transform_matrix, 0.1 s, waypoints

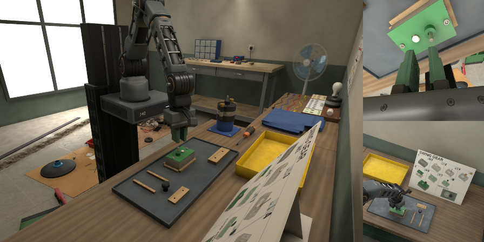R 485 -127 106, 0 0 -100, -24 -97 0, 17. Base. Camera 932 -618 432, -62 69 -37, 74 67 2
matrix: 0.971 -0.239 0.003 0.485 -0.239 -0.971 -0.003 -0.127 0.003 0.002 -1.000 0.106; gripper: 0.017
base: 0.000 0.000 0.000

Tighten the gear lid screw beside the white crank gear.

matrix: 0.972 0.237 0.004 0.483 0.237 -0.972 -0.001 -0.114 0.003 0.002 -1.000 0.102
